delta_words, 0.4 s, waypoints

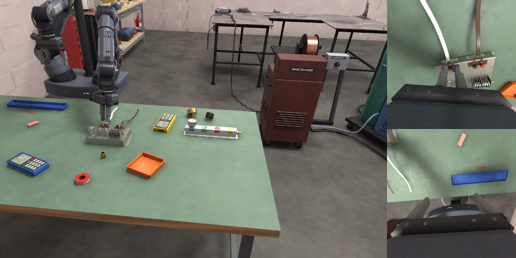R -682 437 1335, 0 100 0, -100 0 10, 110. L -394 626 1113, -9 97 -24, 92 -1 -38, 18. Base. Camera 697, 1 52 86, 100 -3 0

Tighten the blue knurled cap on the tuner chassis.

R right 0 L right 5 down 7 near 12 tipaway 13 cw 19 tipright 7 B500500500
